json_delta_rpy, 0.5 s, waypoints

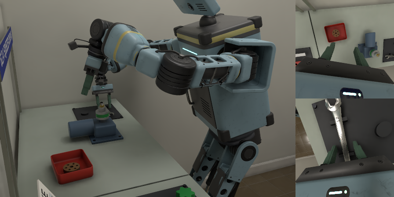R 474 -377 26, -5 30 -95, 99 15 0, 50. L 568 161 288, 33 -6 -94, -17 -99 0, 60. Base. Camera 575 1161 570, -21 -93 -31, -98 22 0

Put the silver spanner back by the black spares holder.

{"right": {"position": {"x": -3.9, "y": 7.5, "z": 58.4}, "rotation": {"roll": 0.0, "pitch": 0.0, "yaw": -5.1}}, "left": {"position": {"x": -0.1, "y": 0.1, "z": 0.2}}, "base": {"forward": 0.0, "left": 0.2, "turn_left": 0.0}}
